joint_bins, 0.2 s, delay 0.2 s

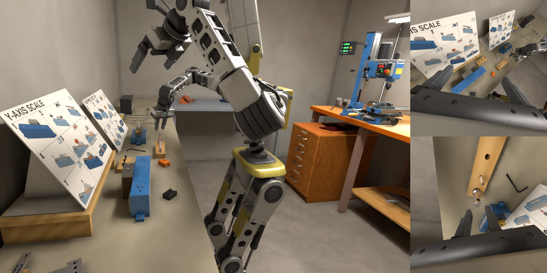R joints 110 70 -122 127 -109 86 -59, 370 -342 114, 14 -30 -94, 90 45 0, 30. L joints 92 57 -41 105 -71 90 6, 423 189 452, 41 -62 -67, -79 -60 8, 110. Torso joints 448. Base. Camera 449 893 480, -25 -92 -32, -97 24 5

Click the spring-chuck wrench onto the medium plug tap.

118 126 125 124 119 118 132 69 128 128 128 128 128 128 128 255 128 128 128 128
